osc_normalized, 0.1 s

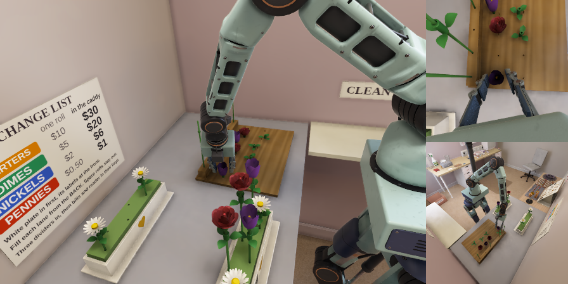R 495 -125 59, 9 -40 -91, -97 -23 0, 45. Base. Camera 252 527 615, 32 -78 -54, -94 -33 -8

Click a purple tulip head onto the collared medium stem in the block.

[0.000, 0.000, 0.000, 0.000, 0.000, 0.000, 0.82, 0.000, 0.000, 0.000]
